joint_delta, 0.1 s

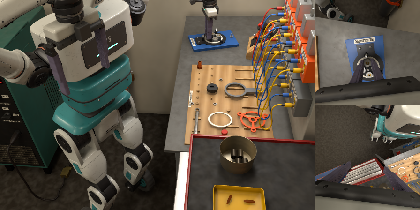R joints 159 42 -115 94 -39 111 -130, 330 -230 450, 0 0 -100, 0 100 0, 128. L joints 62 122 -93 85 108 -64 7, 115 709 47, 0 0 -100, -74 67 0, 26. Torso joints 388. Base. Camera 944 -629 954, -51 55 -66, 77 63 -7

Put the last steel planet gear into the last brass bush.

L501497493499500506500489
